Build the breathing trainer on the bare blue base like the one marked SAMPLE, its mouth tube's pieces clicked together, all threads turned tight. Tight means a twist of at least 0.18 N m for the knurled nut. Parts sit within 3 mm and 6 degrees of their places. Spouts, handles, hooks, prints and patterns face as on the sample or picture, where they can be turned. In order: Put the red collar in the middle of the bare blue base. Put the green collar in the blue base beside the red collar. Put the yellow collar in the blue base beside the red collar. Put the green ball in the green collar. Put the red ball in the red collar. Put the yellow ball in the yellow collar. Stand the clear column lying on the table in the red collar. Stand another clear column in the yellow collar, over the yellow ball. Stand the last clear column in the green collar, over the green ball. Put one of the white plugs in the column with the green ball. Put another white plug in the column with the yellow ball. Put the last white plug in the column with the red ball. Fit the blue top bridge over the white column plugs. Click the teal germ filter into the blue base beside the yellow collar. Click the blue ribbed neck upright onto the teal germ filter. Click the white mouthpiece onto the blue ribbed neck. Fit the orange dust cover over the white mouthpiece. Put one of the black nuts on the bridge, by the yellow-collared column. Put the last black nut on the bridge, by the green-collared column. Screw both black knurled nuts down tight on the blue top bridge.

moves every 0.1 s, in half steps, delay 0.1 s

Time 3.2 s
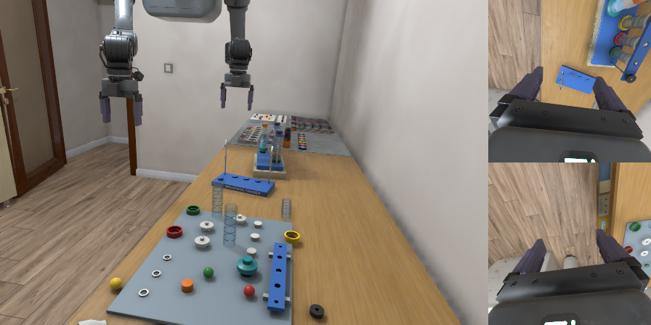C518 R410551483500600500599500484094e382488569 L496543545500600500599500484094e495495635

hold
L502502496500498500500
L516510482500490498500e494508483
L535520462498480496500e484518462
L549530443498468496500e476524443
L556536436498460498500e474526431
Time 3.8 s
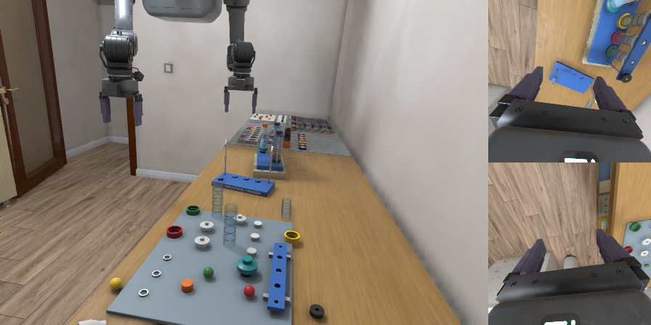C518 R410551483500600500599500484094e382488569 L503547538502600500600498499094e491499627

L551536437500460500500e474522427
L540532448500464502500e475518433
L524524465500474504500e481510454
L510514483500486502500e491504475
L505504494e499500494
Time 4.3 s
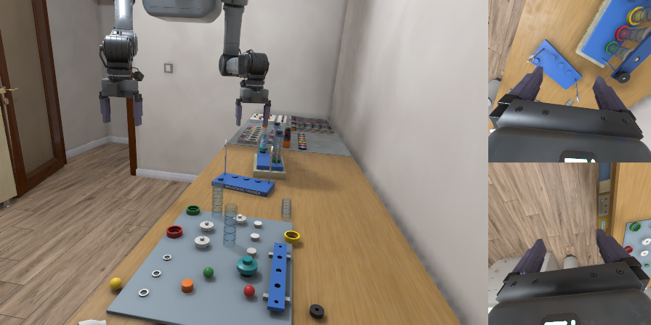C518 R410551483500600500599500484094e382488569 L512554526500600500596500527094e486503613

Le502500500
hold
hold
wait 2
Re491498495
hold
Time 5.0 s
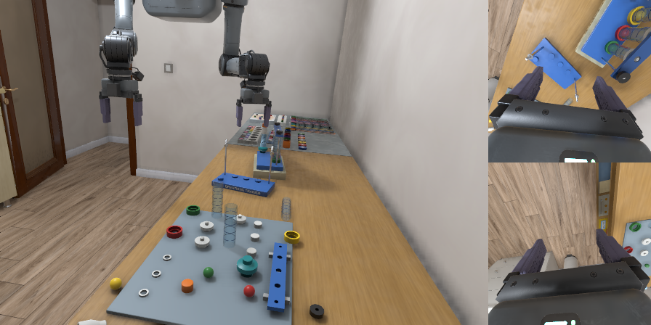C518 R410551483500600500599500484094e382488569 L513555525500600500596500528094e486503612

Re491496491
L500500500
Re491492487
hold
hold
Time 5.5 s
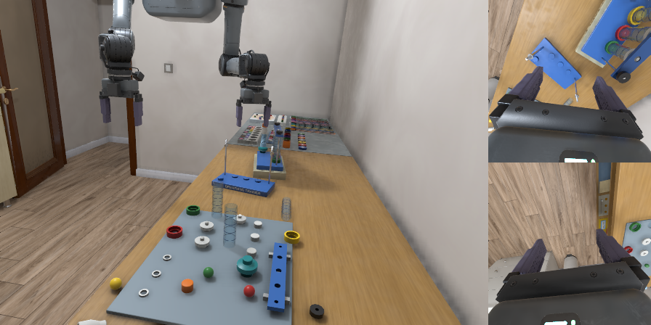C518 R410551483500600500599500484094e380487567 L513555525500600500596500528094e486503612

hold
hold
hold
B501500502
B503499507
B507497514
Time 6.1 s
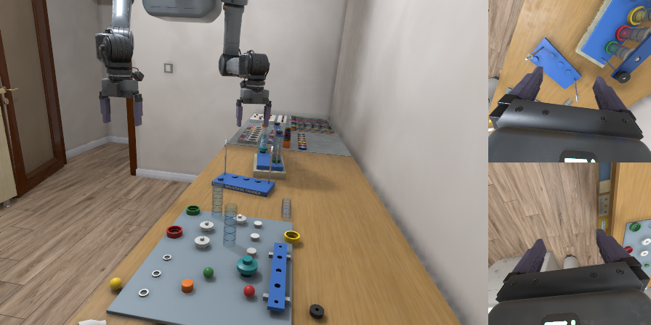C518 R410551483500600500599500485094e380486565 L513555526500600500596500528094e485503612

B510496522
B514495530
B517494538
B521493544
B524492550
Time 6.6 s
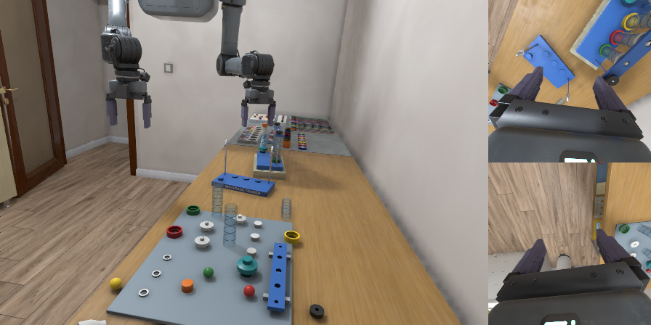C518 R422551475500600500600500496094e383486552 L519555529500600500592500538094e482503611

B526491556
B528491562
B531490567
B533489570
B534489573
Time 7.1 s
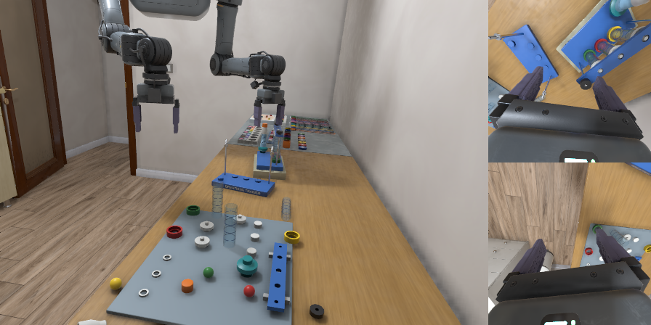C518 R445551463500600500599500517094e390486532 L529555536500600500582500557094e476503609

B535489577
L502500500500500500500 B537489580
B538488580
B538488580
B537489580
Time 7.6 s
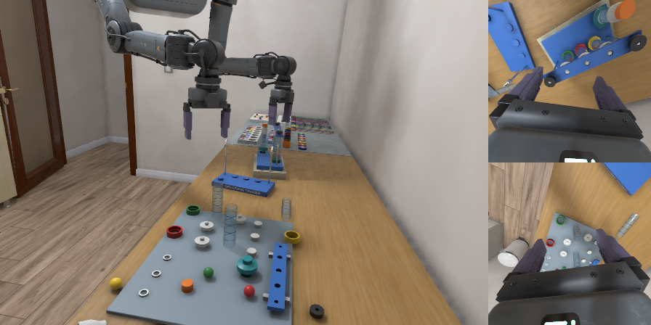C518 R482551455500600500589500545094e409486504 L541555549500600500562500579094e468503603

B537489580
B537489579
B535489576
B534489573
B532489569
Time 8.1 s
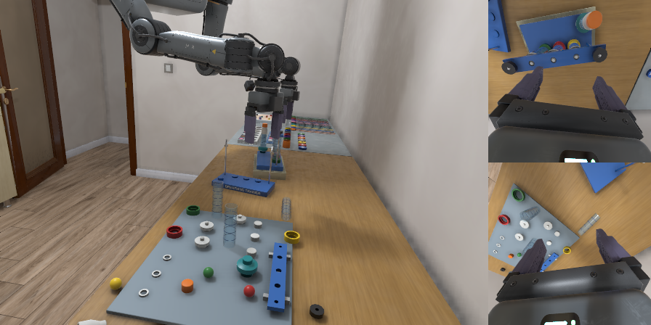C518 R525551459500600500569500572094e442486481 L549555568500600500532500595094e462503594

B530490565
B528491560
B526492555
B522492548
B519493542
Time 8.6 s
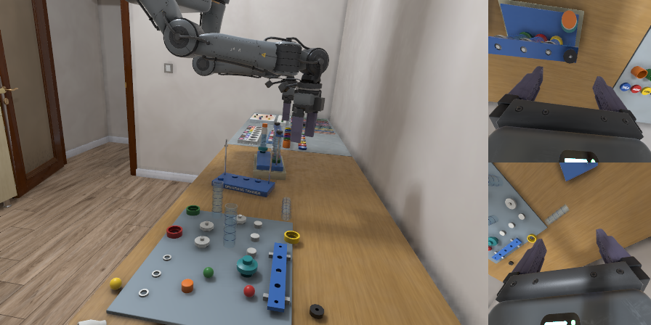C518 R553551471500600500550500586094e466486473 L551555582500600500509500600094e460503587

B516494535
B513496528
B509497520
B506498513
hold
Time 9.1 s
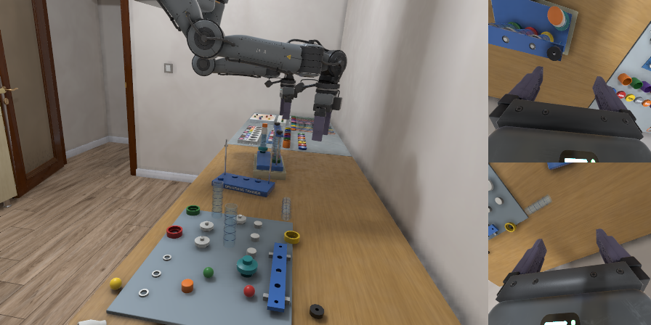C518 R564551479500600500541500591094e476486471 L550555589500600500498500600094e460503585

hold
hold
hold
hold
R496520498
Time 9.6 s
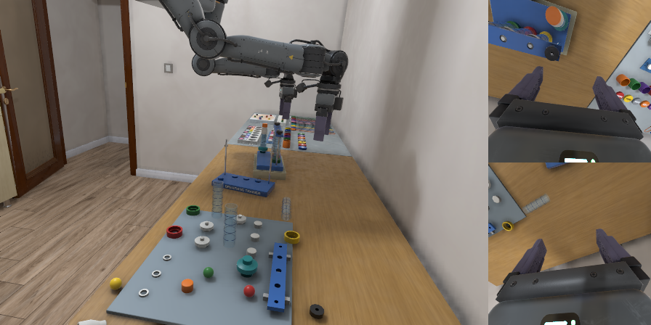C518 R565551479500600500540500592094e477486471 L550555589500600500497500600094e460503585

R487538490500502500460
R459542475500504500460
R434536460500506500460
R417530448500508500500
R412522444500510500468
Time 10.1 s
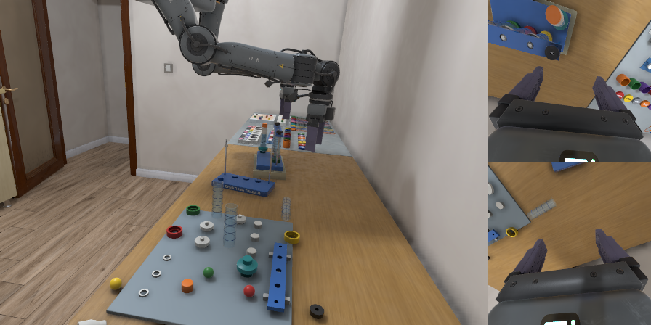C518 R554560473500600500543500590077e464495468 L550555589500600500497500600094e460503585

R410518443500510500500
R412518446500510500500
R412520444500510502500
R412520444500508502500
R412518444500508500500
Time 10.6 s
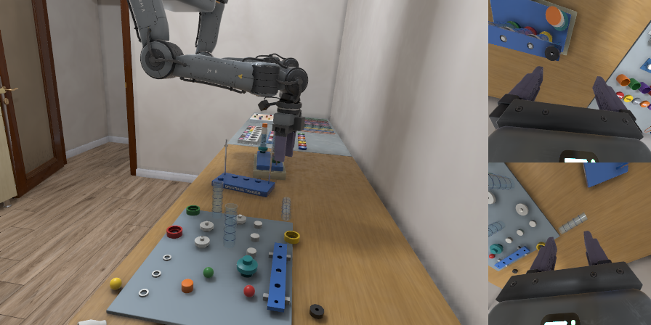C518 R532565458500600500551500586052e444502467 L550555589500600500497500600094e460503585

R410518443500510500500
R412518444500510500500
R412520446500508500500
R412520444500508500500
R412518444500510502500
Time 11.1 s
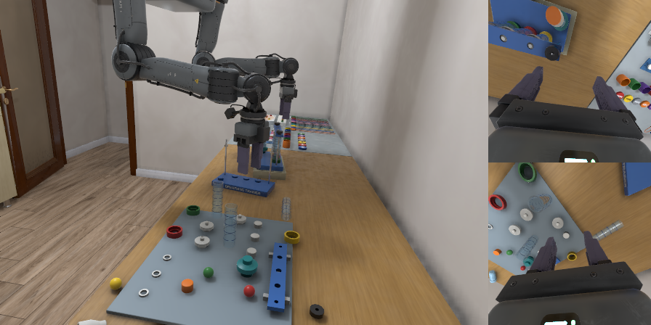C518 R507570442501600501558499581052e424504471 L550555589500600500497500600094e460503585

R412518444498510502500
R412520446498510500500
R412522444500510500500e465494508
R416526446500508500500e470496499
R421542449500508500500
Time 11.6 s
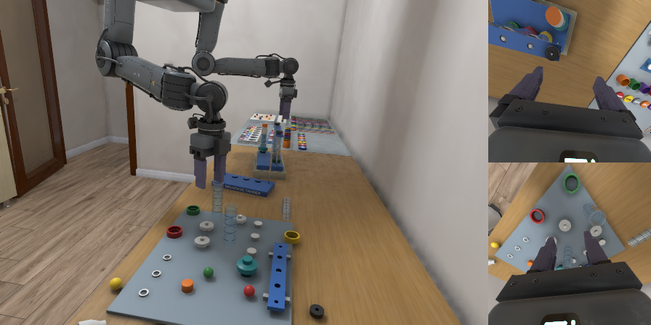C518 R482575427500600500566500576052e411503475 L550555589500600500497500600094e460503585

R431560456500508500500
R449576468
R468582478500502500500
R483568490
R494548497498502500500
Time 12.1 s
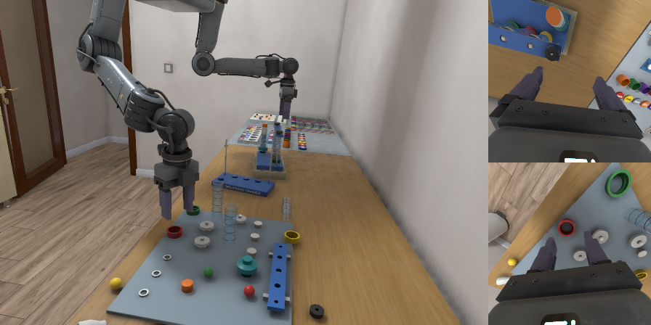C518 R465593416500600501569499572052e403501466 L550555589500600500497500600094e460503585

R498524500
R500506500
hold
hold
hold
R500510504
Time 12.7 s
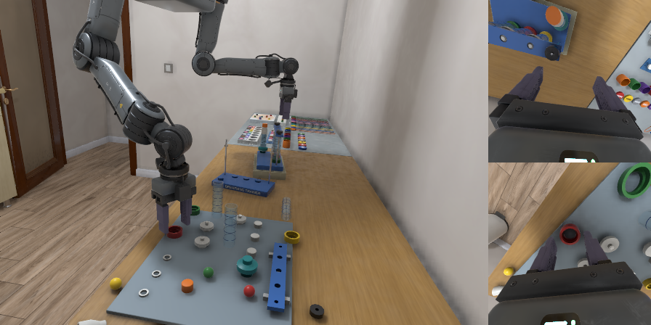C518 R465599416500600500570500571052e403501463 L550555589500600500497500600094e460503585

R499520506
R500524504
R498520502
R498512500
hold
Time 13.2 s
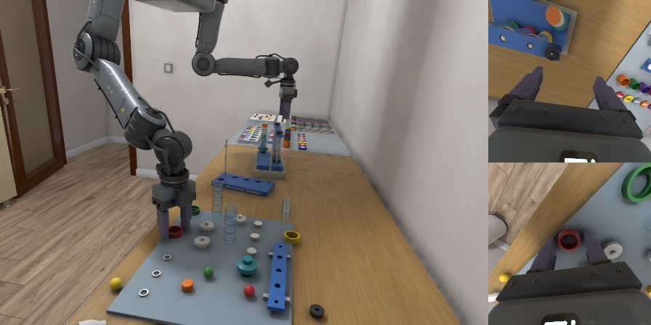C518 R464604416500600500570500571052e404501461 L550555589500600500497500600094e460503585

hold
hold
R500500502502500502494
hold
R502500500500500500500
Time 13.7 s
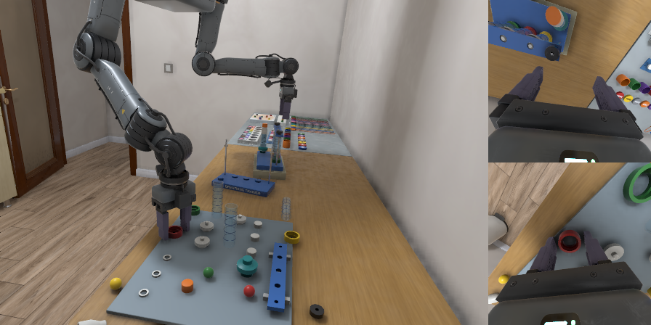C518 R464604417499600500570500571052e405501461 L550555589500600500497500600094e460503585

R500500500500500500494
hold
R500500498500500500494
hold
R500500500500500500494
